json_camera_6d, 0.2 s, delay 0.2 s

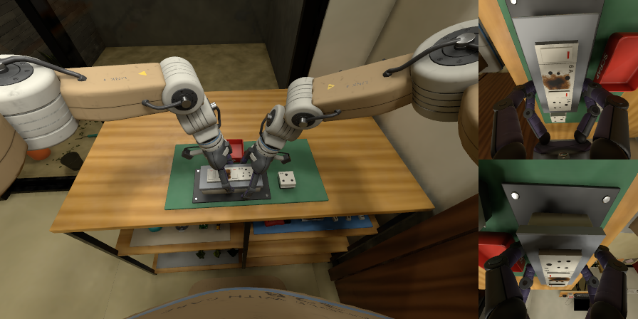R 11 61 613, -38 60 71, 6 78 -62, 93, tips 0 -55 146, 0 55 146. L -26 46 587, 26 58 77, -6 -79 61, 75, tips 0 47 147, 0 -44 147. Base. Camera 1390, 0 -61 -79
{"right": {"position": [0.011, 0.061, 0.613], "rotation": [0.924, 0.191, 0.331, 0.062, 0.779, -0.624], "gripper": 0.093, "thumb": [0.000, -0.055, 0.146], "index": [0.000, 0.055, 0.146]}, "left": {"position": [-0.026, 0.046, 0.587], "rotation": [-0.965, 0.200, 0.171, -0.056, -0.791, 0.609], "gripper": 0.075, "thumb": [0.000, 0.047, 0.147], "index": [0.000, -0.044, 0.147]}, "base": [0.000, 0.000, 0.000]}

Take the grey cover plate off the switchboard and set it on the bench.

{"right": {"position": [0.012, 0.064, 0.617], "rotation": [0.925, 0.184, 0.331, 0.061, 0.790, -0.610], "gripper": 0.090, "thumb": [0.000, -0.054, 0.146], "index": [0.000, 0.052, 0.148]}, "left": {"position": [-0.025, 0.043, 0.584], "rotation": [-0.965, 0.201, 0.171, -0.056, -0.791, 0.609], "gripper": 0.057, "thumb": [0.000, 0.005, 0.135], "index": [0.000, 0.014, 0.123]}, "base": [0.000, 0.000, 0.000]}
